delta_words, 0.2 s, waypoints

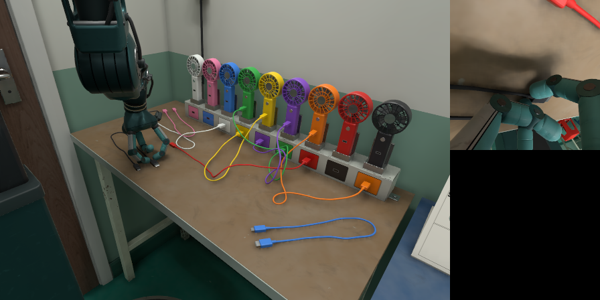R -206 440 683, 26 90 -34, 55 -43 -71, 23, tips 0 30 105, 13 8 138, -13 7 138. Base. Camera 439, 1 50 86, 100 -1 0

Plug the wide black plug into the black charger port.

R left 1 down 1 near 1 tipaway 0 close 22t500500501i490494498m514492487 B500500500
